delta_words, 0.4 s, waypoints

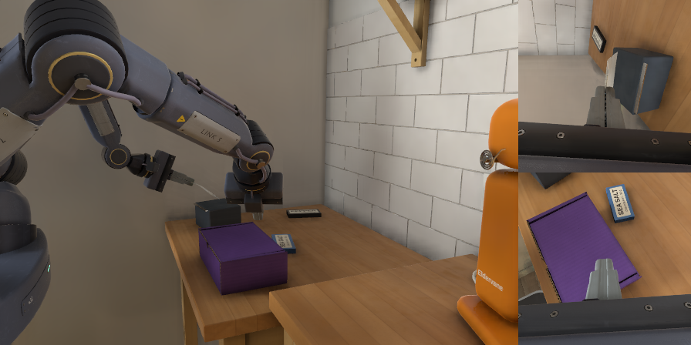R -6 241 799, 6 74 67, 100 0 -9, 0. L -214 237 1130, 79 42 45, -37 91 -21, 0. Base. Camera 403, 0 19 98, 100 1 0

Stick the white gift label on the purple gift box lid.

R right 1 near 1 L right 68 near 127 cw 5 B500500500
